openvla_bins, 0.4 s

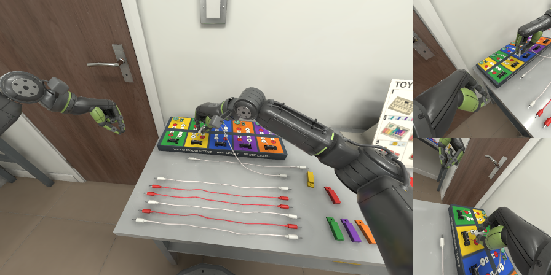R -20 -32 570, -24 59 77, -69 -66 29, 0, tips 14 37 124, 18 56 126, 6 45 63, -10 43 56, -22 41 51. L -283 -25 508, 36 78 52, -38 63 -68, 0, tips 14 -41 123, 18 -52 125, 6 -44 68, -10 -42 60, -21 -40 55. Base. Head 6 42. Camera 467, 0 -74 -67

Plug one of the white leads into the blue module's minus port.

166 99 148 175 107 48 0 128 128 128 128 128 128 128 128 128 128 128 128 128 128 128 128 128 128 128 128 128 0 128 128 128 128 128 128 128 128 128 128 128 128 128 128 128 128 128 128 128 128
